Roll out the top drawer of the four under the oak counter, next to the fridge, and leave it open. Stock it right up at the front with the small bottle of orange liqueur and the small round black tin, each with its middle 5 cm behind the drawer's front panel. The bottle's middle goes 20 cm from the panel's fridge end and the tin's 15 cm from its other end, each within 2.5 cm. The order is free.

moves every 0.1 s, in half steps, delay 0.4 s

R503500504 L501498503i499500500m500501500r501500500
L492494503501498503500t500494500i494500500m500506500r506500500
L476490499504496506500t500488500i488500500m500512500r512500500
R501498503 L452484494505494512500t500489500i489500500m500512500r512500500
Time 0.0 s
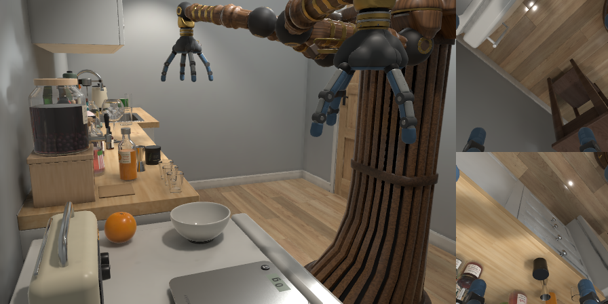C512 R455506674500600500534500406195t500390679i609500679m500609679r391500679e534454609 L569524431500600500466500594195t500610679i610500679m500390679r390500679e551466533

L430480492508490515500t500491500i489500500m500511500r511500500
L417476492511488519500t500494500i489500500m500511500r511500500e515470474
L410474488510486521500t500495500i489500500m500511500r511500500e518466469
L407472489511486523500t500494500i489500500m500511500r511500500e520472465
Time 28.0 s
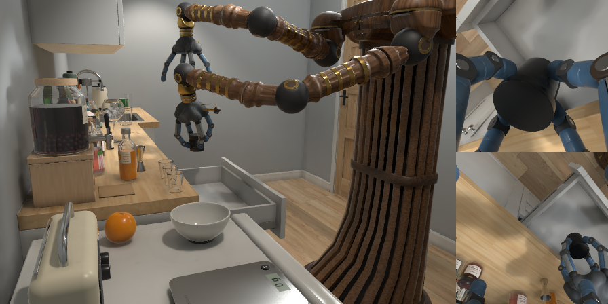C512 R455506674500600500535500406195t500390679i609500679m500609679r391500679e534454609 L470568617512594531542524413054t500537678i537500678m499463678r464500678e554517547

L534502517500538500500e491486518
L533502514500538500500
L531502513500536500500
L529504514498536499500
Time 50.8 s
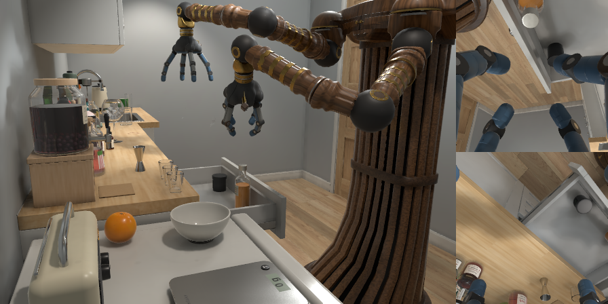C512 R455506674500600500535500406195t500390679i609500679m500609679r391500679e534454609 L514545569500590544429531436074t500546679i546500679m500453679r454500679e595523488

done
